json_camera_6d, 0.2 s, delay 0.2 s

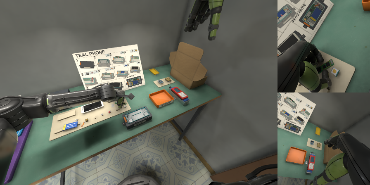R 185 -190 303, 0 74 67, -17 -66 73, 96, tips 15 -12 123, 21 106 124, 4 106 125, -13 107 122, -28 104 102. L -107 73 634, 1 72 70, -13 69 -71, 11, tips 17 -28 107, 18 -65 108, 6 -44 75, -10 -40 66, -22 -39 59. Base. Head -10 42. Camera 482, 0 -74 -67
{"right": {"position": [0.185, -0.190, 0.303], "rotation": [-0.986, 0.110, -0.124, -0.165, -0.662, 0.731], "gripper": 0.096, "thumb": [0.015, -0.012, 0.123], "index": [0.021, 0.106, 0.124], "middle": [0.004, 0.106, 0.125], "ring": [-0.013, 0.107, 0.122], "little": [-0.028, 0.104, 0.102]}, "left": {"position": [-0.107, 0.073, 0.634], "rotation": [0.991, 0.086, -0.103, -0.134, 0.690, -0.711], "gripper": 0.011, "thumb": [0.017, -0.028, 0.107], "index": [0.018, -0.065, 0.108], "middle": [0.006, -0.044, 0.075], "ring": [-0.010, -0.040, 0.066], "little": [-0.022, -0.039, 0.059]}, "base": [0.000, 0.000, 0.000], "head": [-0.166, 0.736]}

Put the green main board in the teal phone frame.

{"right": {"position": [0.185, -0.191, 0.303], "rotation": [-0.986, 0.110, -0.123, -0.165, -0.661, 0.732], "gripper": 0.096, "thumb": [0.015, -0.012, 0.123], "index": [0.021, 0.106, 0.124], "middle": [0.004, 0.106, 0.125], "ring": [-0.013, 0.107, 0.122], "little": [-0.028, 0.104, 0.102]}, "left": {"position": [-0.107, 0.073, 0.635], "rotation": [0.991, 0.085, -0.103, -0.133, 0.691, -0.710], "gripper": 0.004, "thumb": [0.017, -0.033, 0.107], "index": [0.018, -0.060, 0.108], "middle": [0.006, -0.043, 0.075], "ring": [-0.010, -0.041, 0.066], "little": [-0.021, -0.039, 0.059]}, "base": [0.000, 0.000, 0.000], "head": [-0.166, 0.736]}
